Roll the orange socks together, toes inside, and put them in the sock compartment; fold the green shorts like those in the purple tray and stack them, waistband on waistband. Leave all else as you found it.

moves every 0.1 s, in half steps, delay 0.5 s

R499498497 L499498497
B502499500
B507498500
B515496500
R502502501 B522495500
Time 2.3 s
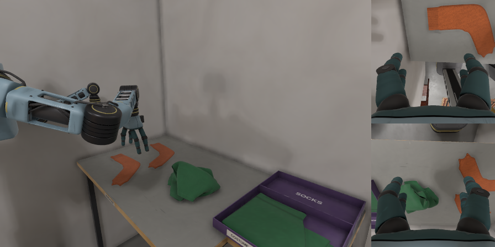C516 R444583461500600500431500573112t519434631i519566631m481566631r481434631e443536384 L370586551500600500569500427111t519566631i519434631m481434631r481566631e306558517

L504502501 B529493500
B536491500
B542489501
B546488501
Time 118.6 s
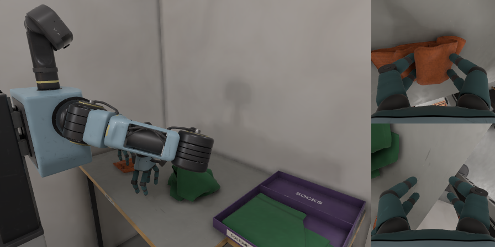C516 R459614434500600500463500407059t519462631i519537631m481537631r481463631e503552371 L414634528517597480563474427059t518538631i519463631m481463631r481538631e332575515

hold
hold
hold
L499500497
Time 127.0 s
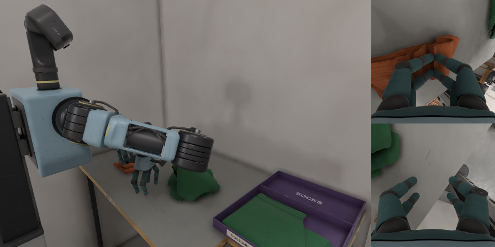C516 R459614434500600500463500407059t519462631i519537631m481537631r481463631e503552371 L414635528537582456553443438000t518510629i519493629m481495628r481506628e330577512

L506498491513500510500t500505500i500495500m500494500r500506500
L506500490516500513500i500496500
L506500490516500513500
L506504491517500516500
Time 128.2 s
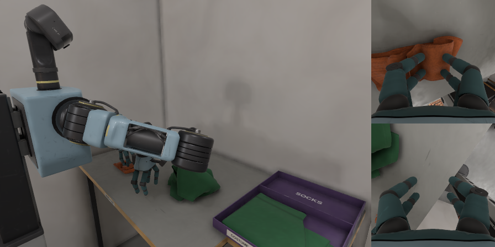C516 R459614434500600500463500407059t519462631i519537631m481537631r481463631e503552371 L416635525524593471560463429029t518524631i519479631m481478631r481522631e332577514

L499502497495500496500t500491497m500515494
L498502499494500493500t500490497i500514494r500484493
L498500499492500493500m500516493
L498500499490500492500t500489496i500514493
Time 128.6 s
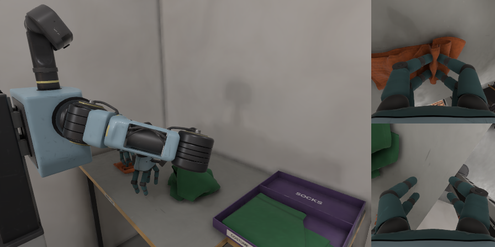C516 R459614434500600500463500407059t519462631i519537631m481537631r481463631e503552371 L417636525521595475561468428004t518513628i519492627m481490628r481510628e333577514

L498500499488500491500i500515493m500517492r500483492
hold
hold
Lt500489495
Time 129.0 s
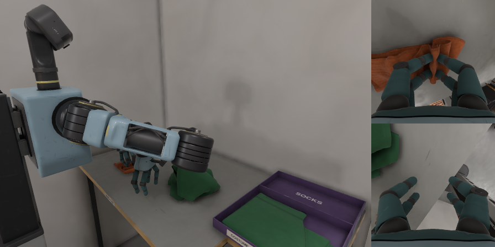C516 R459614434500600500463500407059t519462631i519537631m481537631r481463631e503552371 L417637525523593473561464429004t518513629i519492628m481490629r481510629e333577513

Lr500482492
hold
hold
hold
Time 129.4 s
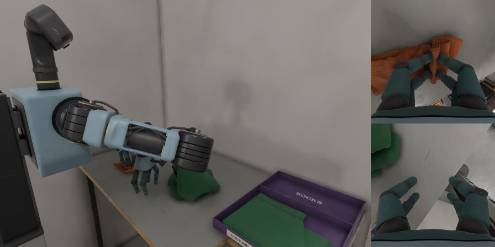C516 R459614434500600500463500407059t519462631i519537631m481537631r481463631e503552371 L417637525527591467559458431004t518512629i519492628m481491629r481511629e332577513

Lt500488495
hold
hold
hold
Li500516492
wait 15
L502492494505502504500
L505482493512504509500
L506472490517504511500
L507468488518504514500
L507468488520506514500
L508470486520506514500
L509470484519512512500
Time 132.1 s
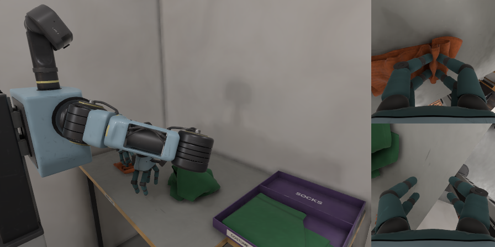C516 R459614434500600500463500407059t519462631i519537631m481537631r481463631e503552371 L417636525527590467559457431004t518512629i519492628m481490629r481510629e332577513

L510470480520516510500m500518491
L510472474518520509500i500516492
L512470470520524510500
L513472467520524510500
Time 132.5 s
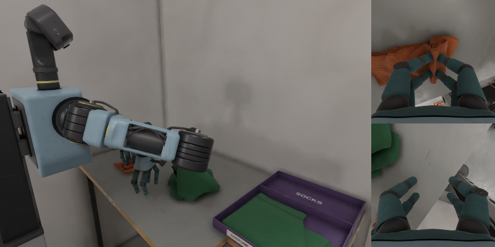C516 R459614434500600500463500407059t519462631i519537631m481537631r481463631e503552371 L418632523520595476560469426004t518512629i519492628m481490629r481510629e334576515

L513472462520526510500
L514474458522526511500
L514474454522526511500
L513480451522526511500
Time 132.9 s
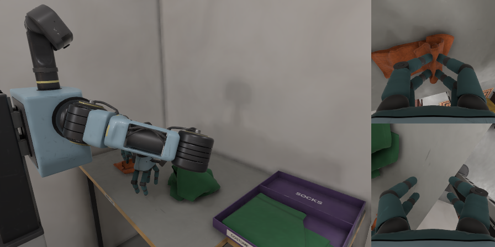C516 R459614434500600500463500407059t519462631i519537631m481537631r481463631e503552371 L419627521512598485555481419004t518512629i519492628m481490629r481510629e337576516

L513484451522526511500
L511488451520528508500
L512492449519528507500e541506499
L508494447516526504500e536496506
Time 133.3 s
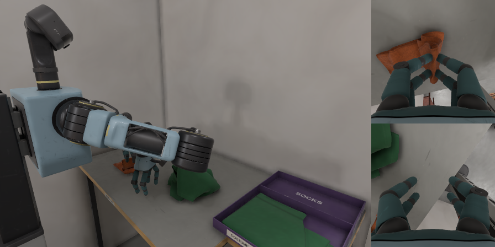C516 R459614434500600500463500407059t519462631i519537631m481537631r481463631e503552371 L422623515505600495544494410004t518512629i519492629m481490629r481509629e343577517

L508496447514524501500e537488510
L504496446514524501500e534484511
L504496446514524501500e539482511
L502496447513522501500e539482509
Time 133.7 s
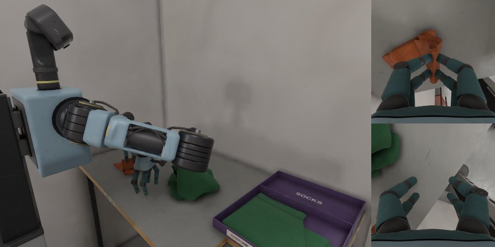C516 R459614434500600500463500407059t519462631i519537631m481537631r481463631e503552371 L424620508499600508530508405003t518511629i519492629m481490629r481509629e350579517

L501498449513520501500e541482510
L501498449510520502500e542480508
L500498451510520502500e545480505
L500498451510518502500e548480504
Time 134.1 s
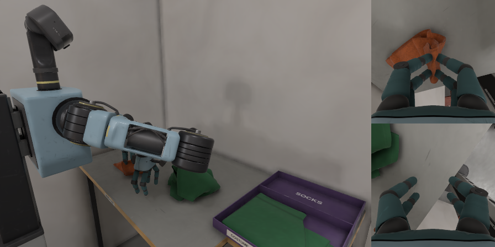C516 R459614434500600500463500407059t519462631i519537631m481537631r481463631e503552371 L426619500499598517516517403003t519511629i519492629m481490629r481509629e356577518

L499498454510518502500e547480501
L498500467e534486501
hold
L498500495
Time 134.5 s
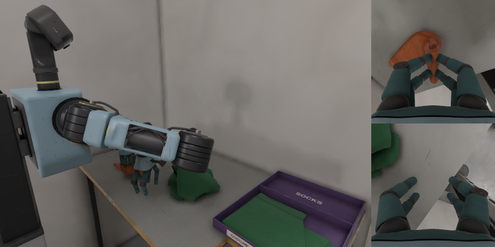C516 R459614434500600500463500407059t519462631i519537631m481537631r481463631e503552371 L426619491500597525504525403003t519511629i519492629m481490629r481509629e363575520

hold
hold
hold
hold
